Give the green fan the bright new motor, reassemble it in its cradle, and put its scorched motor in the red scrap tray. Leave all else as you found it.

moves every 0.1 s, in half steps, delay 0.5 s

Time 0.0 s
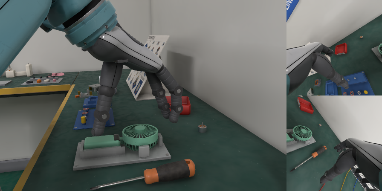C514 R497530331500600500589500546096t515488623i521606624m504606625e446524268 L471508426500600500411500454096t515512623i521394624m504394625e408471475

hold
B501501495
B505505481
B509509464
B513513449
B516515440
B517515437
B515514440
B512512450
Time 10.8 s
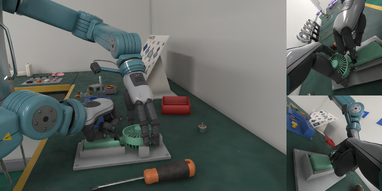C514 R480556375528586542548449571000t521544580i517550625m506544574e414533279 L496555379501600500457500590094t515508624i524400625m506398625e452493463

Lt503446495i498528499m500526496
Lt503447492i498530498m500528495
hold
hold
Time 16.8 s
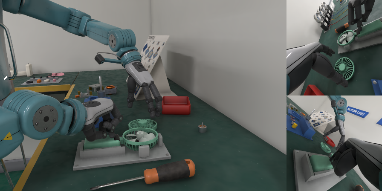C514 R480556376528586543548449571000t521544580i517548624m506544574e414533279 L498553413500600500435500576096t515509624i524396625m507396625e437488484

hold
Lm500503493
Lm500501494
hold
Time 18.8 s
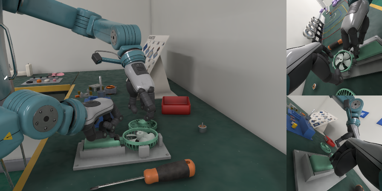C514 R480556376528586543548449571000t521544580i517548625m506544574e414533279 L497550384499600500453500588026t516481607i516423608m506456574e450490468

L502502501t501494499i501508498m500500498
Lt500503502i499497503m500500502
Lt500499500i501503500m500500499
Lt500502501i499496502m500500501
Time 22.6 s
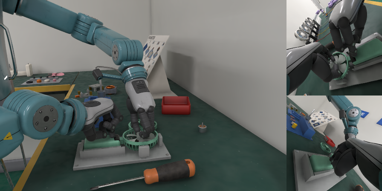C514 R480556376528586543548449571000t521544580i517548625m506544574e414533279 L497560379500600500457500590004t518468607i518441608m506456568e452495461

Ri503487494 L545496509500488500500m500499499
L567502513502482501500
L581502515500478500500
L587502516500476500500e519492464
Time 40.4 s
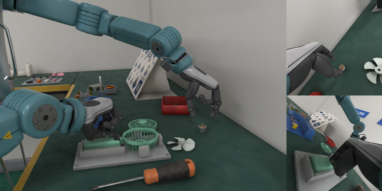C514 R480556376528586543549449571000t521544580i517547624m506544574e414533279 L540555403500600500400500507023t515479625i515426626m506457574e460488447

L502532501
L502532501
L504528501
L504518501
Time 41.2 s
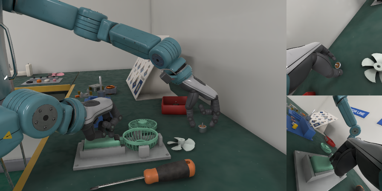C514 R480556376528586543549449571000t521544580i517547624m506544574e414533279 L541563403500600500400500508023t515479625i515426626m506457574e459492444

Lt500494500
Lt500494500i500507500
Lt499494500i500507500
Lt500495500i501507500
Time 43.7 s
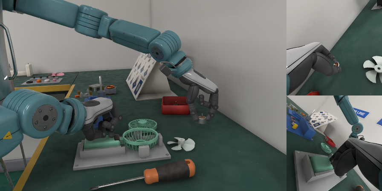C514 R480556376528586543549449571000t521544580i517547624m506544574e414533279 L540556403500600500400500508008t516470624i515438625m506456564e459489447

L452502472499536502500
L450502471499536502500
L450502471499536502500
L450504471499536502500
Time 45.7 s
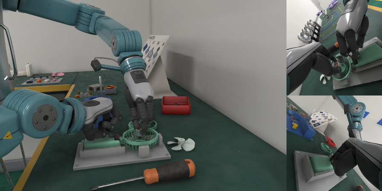C514 R480556376528586543549449571000t521544580i517547624m506544574e414533279 L496554379500600500457500590009t516470624i515438625m506455563e454486462

L502524499
L502522499
L502522501
L502516501
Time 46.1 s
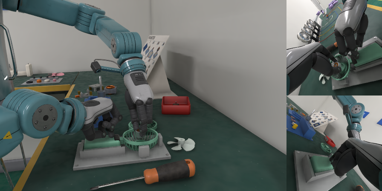C514 R480556376528586543549449571000t521544580i517547624m506544574e414534279 L496556379500600500457500590009t516470624i515438625m506455563e455486462

hold
hold
L502506501t500491498i501508498
L502504501t499500500i500500501
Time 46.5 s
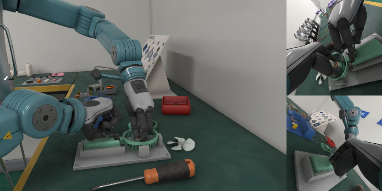C514 R480556376528586543549449571000t521544580i517547624m506544574e414534279 L496560379500600500457500590009t516470624i515438625m506455563e454489461

Lt500501500i500499500
L504504501t500502500i500499500
Lt500502500i500498499
Lt500503500i500498500
Lt500507500i500493500m500502503
Li500493500m500502505
Lt500503500i500495500m500501509
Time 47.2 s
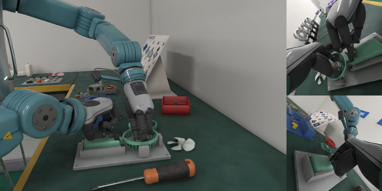C514 R480556376528586543549449571000t521544580i517547624m506544574e414534279 L496561379500600500457500590011t515472625i515436626m506455563e454489461

Lm500500506
Lm500499506
L502500499m500500502
L502492501i500497500m500500502
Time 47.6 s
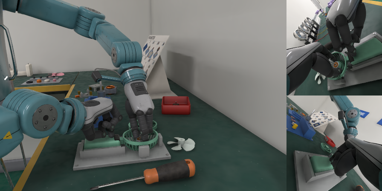C514 R480556376528586543549449571000t521544580i517547624m506544574e414534279 L496561379500600500457500590018t515476625i515432626m506456564e454489461

L504484501m500500501
L504480501
L504480501i499500500
Li500501500
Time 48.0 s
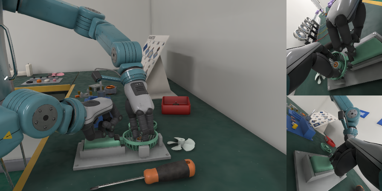C514 R480556376528586543549449571000t521544580i517547624m506544574e414534279 L496561379500600500457500590019t515477625i515430625m506457572e454489461

L502498501
hold
Lt500494500i500505500
Lt500488500i500511500
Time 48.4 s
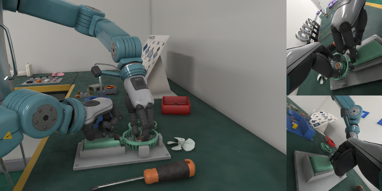C514 R480556376528586543549449571000t521544580i517547624m506544574e414534279 L496557379500600500457500590021t515478625i515427625m506457574e454488462

Lt499487500i500512500
Lt500498499i500503499
Lt501493498i501507498m500500499
Lt500499500i500502500m500500501
Lt501494499i501506499m500500499
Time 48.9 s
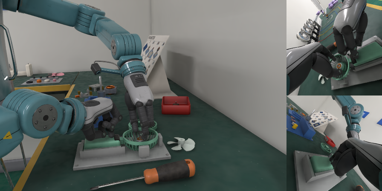C514 R480556376528586543549449571000t521544580i517547624m506544574e414534279 L496556380500600500457500590019t515477625i515429625m507457574e454487462

Lt500490497i501509497m500500497
Lt500500501i500500501m500500501
Lt499500500i500499501m500500501
Lt500497499i500503499m500500499
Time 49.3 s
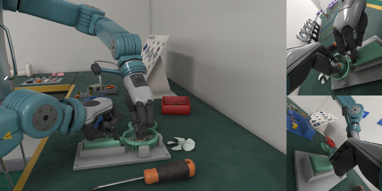C514 R480556376528586543549449571000t521544580i517547624m506544574e414534279 L496556380500600500457500590005t515468624i516438625m507457574e454487462

Lt500501500i500499500m500500501
L504508501t500503501
L503522503i499496502
L501530502
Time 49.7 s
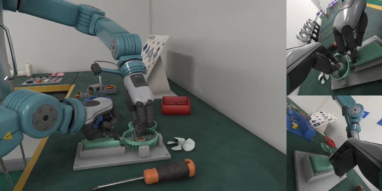C514 R480556376528586543549449571000t521544580i517547624m506544574e414534279 L496556380500600500457500590000t516460623i517446623m507457572e454487462

L499532504
L498536508
L497536510
Li499495501
Li499494502
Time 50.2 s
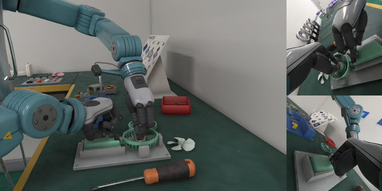C514 R480556376528586543549449571000t521544580i517547624m506544574e414534279 L496558380500600499457501590000t515464624i516443625m507457574e454488462

hold
Lt500498500i499495502
Lt500492498i500502499m500500498
L498528508t501487496i501507497m500500497
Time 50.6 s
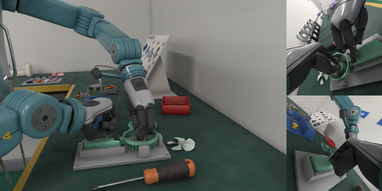C514 R480556376528586542548449571000t521544580i517548624m506544574e414533279 L497558379501600498457503590000t515465624i516446624m507457574e454489462

L498516506
L499504502t501490497i501506498
L499498502t501499499i500499500m500500501
L502482499t501510501i499489502m500500502e504482499
L504460499t500515501i499487501e507468504
L502458499i499488501e504472507
L502480501i499494500
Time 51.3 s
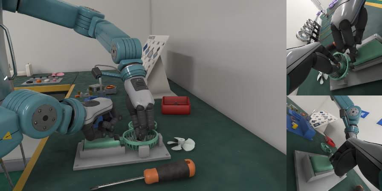C514 R480556376528586543548449571000t521544580i517547624m506544574e414534279 L496558380500600499457501590000t515461624i516445624m507457572e454489462

hold
hold
L502502499
Lt500501501i500498501
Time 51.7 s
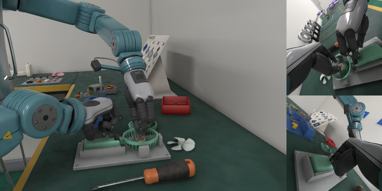C514 R480556376528586543548449571000t521544580i517547624m506544574e414533279 L496553380500600500457500590009t515470624i516435625m507457574e455485462

Lt500509502i500489502
Lt500522502i500476502
Lt500531499i500469498
Lt500529497i500474496
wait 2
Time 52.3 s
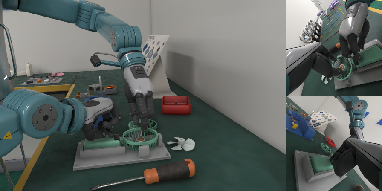C514 R480556376528586543549449571000t521544580i517547624m506544574e414533279 L496551380500600500457500590016t515475624i515431625m507457574e455484463

hold
hold
L524502503500494500500t500499500i500503501
L550502506500486500500t500494501i500508501
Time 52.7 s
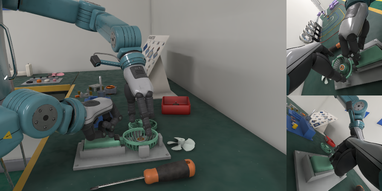C514 R480556376528586543549449571000t521544580i517547624m506544574e414533279 L496551380500600500457500590063t515507625i515400626m507457574e455484463

L578502510500478500500t500488501i500513501
L596504513502472501500t500486500i500511498
L596514513502472501500t500487495i500509492
L580524510500476500500t500488489i500510485
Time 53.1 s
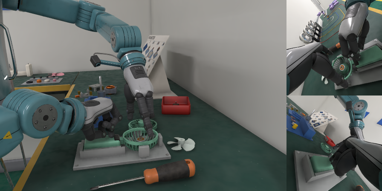C514 R480556376528586543549449571000t521544580i517547624m506544574e414533279 L497551380500600500457500590070t515512623i515397624m507457574e455484463

L550538508500484500500t501488483i501511484
L524542505501494498500t501490486i502510489e502518478
L508530500t501490492i502508496e501510490
Lt499498499i500500501e501504498
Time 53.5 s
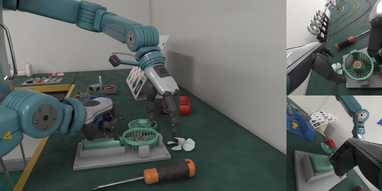C514 R480556376528586542549449571000t521544580i517547624m506544574e414533279 L513551382499600500442499581050t515499624i515411625m507457574e457485457

Lt500498499i500502500
L502502501i500502499
Lt501496498i501506497m500500499
Lt500496500i500504500m499500501
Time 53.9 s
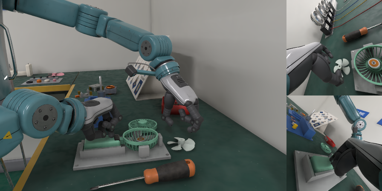C514 R480556376528586543549449571000t521544580i517547624m506544574e414533279 L522558383500600500435499576029t516484608i516424608m507457574e459488450

Lt500496500i500502500
Lm500500501
Lt501498500
Lt500499499i500503499m500500499
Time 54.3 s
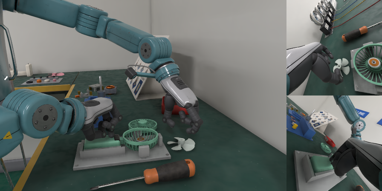C514 R480556376528586543549449571000t521544580i517547624m506544574e414534279 L522559383500600500435500576024t516481607i517427608m507457574e459489450

Lt500499500i500500501m500499500
Li500500501
Li500499500m500500501
hold
L504506499
L508518500
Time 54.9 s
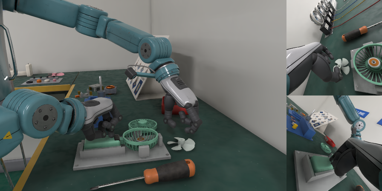C514 R480556376528586543549449571000t521544580i517547624m506544574e414534279 L522559383500600501435500576017t517476606i517431607m506457574e459489450

L510532501
L508540500
L504538499
L502524499
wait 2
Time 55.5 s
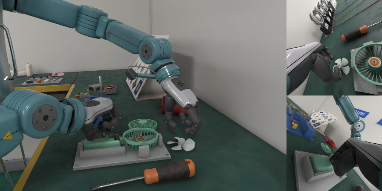C514 R480556376528586543549449571000t521544580i517547624m506544574e414534279 L522560383500600501435500576017t517475606i517431607m506456575e459490449

Lt501497500i500502500
Lt501495500i500504500
Li500504501
Li500504501
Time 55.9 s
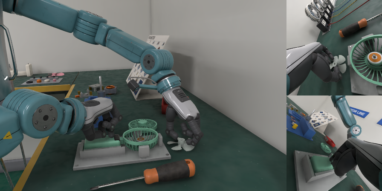C514 R480556376528586543549449571000t521544580i517547624m506544574e414534279 L523567383500600500435500576017t517475606i517431607m506456575e458494446

Li500505500
Lt500499500i501505500
Lt500498500i501506500
Lt500497500i501505500
Lt500497500i500505500
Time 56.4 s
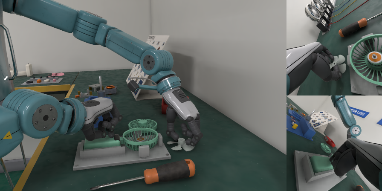C514 R480556376528586543549449571000t521544580i517547624m506544574e414534279 L523567383500600500435500576011t517472606i517434608m506457575e458494446

Lt500501499i500501499
Lt500499499i500503498m500500498
Lt501496498i501505497m500500497
Lt501495498i501505497m500500497
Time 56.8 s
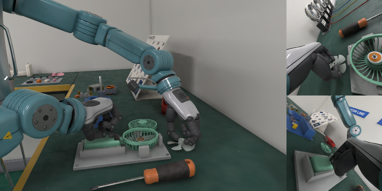C514 R480556376528586543549449571000t521544580i517547624m506544574e414534279 L523567383500600500435500576007t517470606i518439608m506457575e458494446

Lt501494498i501506498m500500497
Li501506497m500500497
Lm500500497
Lm500500497
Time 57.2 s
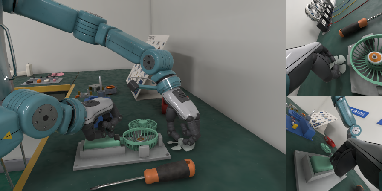C514 R480556376528586543549449571000t521544580i517547624m506544574e414534279 L523567383500600501435500576005t517469606i518441608m506457574e458494446

L504500501
L504484501t500495497i501507497m500500497
L502464499
L494446498m500500497e506462524
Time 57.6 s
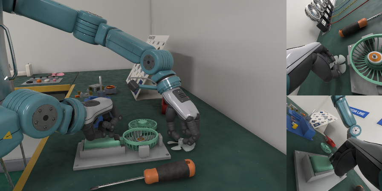C514 R480556376528586543549449571000t521544580i517547624m506544574e414534279 L523567383500600501435500576004t518468607i518441608m506456570e458494446

L480440497499504502500e503458534
L448456492499516502500e496470545
L416480487499526502500m500499498e488486551
L404494486499530502500e483496547
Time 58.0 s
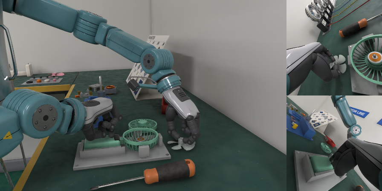C514 R480556376528586543549449571000t521544580i517547624m506544574e414534279 L523566383500600501435500576004t518468607i518441608m506456567e458493446

L409502485499528502500e484498535
L435514488499520502500e490504520
L464522494499512502500
L486518498
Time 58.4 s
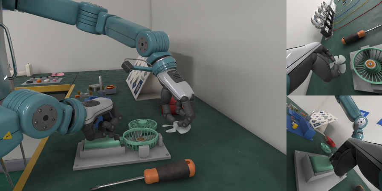C514 R480556376528586543549449571000t521544580i517547624m506544574e414533279 L517554382500600500439500579004t518468607i518441609m506456564e458486453

hold
hold
L504502499
hold
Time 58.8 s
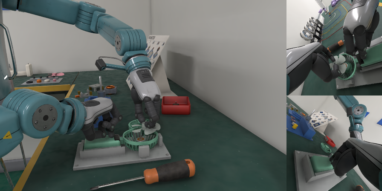C514 R480556376528586543548449571000t521544580i517547624m506544574e414534279 L498555379500600500455500589004t518468607i518441609m506455563e455486461

L504508499
L504512501
L504516501
L502516499
L502516499
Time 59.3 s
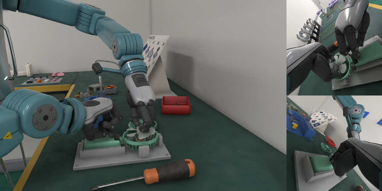C514 R480556376528586543549449571000t521544580i517547624m506544574e414534279 L497556379499600500456500590004t518468607i518441609m506455563e455486461

L504514499
hold
L502508501
hold
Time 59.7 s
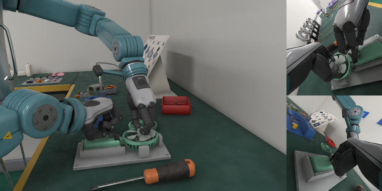C514 R480556376528586543549449571000t521544580i517547624m506544574e414534279 L497558379499600500456500590004t518468607i518441609m506455563e455487461

L502508501500500500500
hold
hold
Lt500496498i501505498
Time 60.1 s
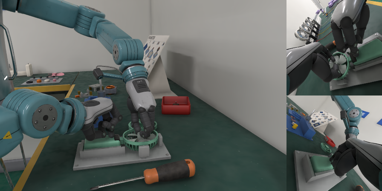C514 R480556376528586542548449571000t521544580i517547624m506544574e414534279 L497559379500600500456500590004t518468607i518441608m506455563e455489460

Lt500499499i500502499
Lt500501500i500499500
Lt500502500
Lt500503500i500498500
Lt500503500i500497500
Lt500506501i499492499m500500502
Lt499506500i499492499m500501506
Lt499503500
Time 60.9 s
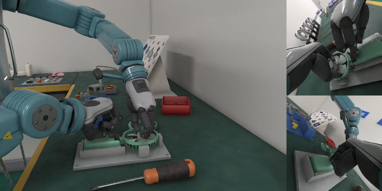C514 R480556376528586543549449571000t521544580i517547624m506544574e414534279 L497560379500600500456500590004t518468606i518441608m506455563e455489461

Lm500500506
L504500499m500500506
L504486499
L502472499
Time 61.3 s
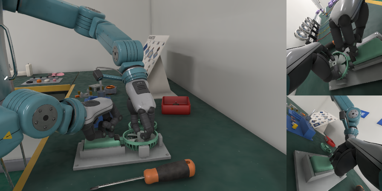C514 R480556376528586543549449571000t521544580i517547624m506544574e414534279 L497560379500600500456500590010t518472607i518437608m506455563e455489460

L502462501m500500502
L502460501m500500501
Ri502487494 L504474501
L502492501
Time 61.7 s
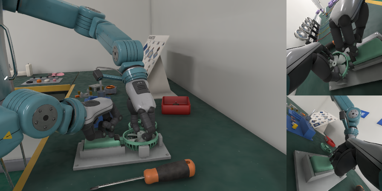C514 R480556376528586543549449571000t521544580i517547624m506544574e414534279 L497560379500600500456500590016t517475607i517431607m506456571e455489460

hold
Ri500486493
Ri499485493
Ri499486493 Lt500501501i500499502m500500501
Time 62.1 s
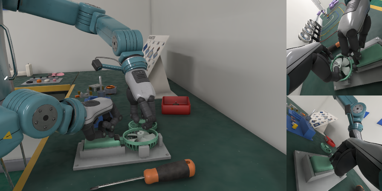C514 R480556376528586543549449571000t521544580i517547624m506544574e414534279 L497552379500600500456500590016t517475607i517431607m506457574e455485462

Ri501485493 Lt501506509i500492511m499499512
Lt502519516i501478517m498487533
Ri502486493 Lt502530515i504469514m499456547
Lt500530509i506473506m501442539
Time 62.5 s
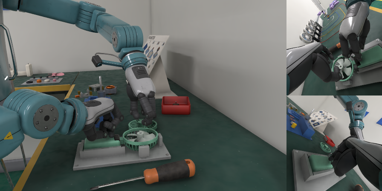C514 R480556375528586542549449571000t521544580i521548625m506544574e415533279 L497551379500600500456500590016t517475607i517431607m506457574e455484462

Ri501487493 Lt498521501i506485500m502451519
Lt496510499i504494499m502472503
Lt497504499
Ri501488494
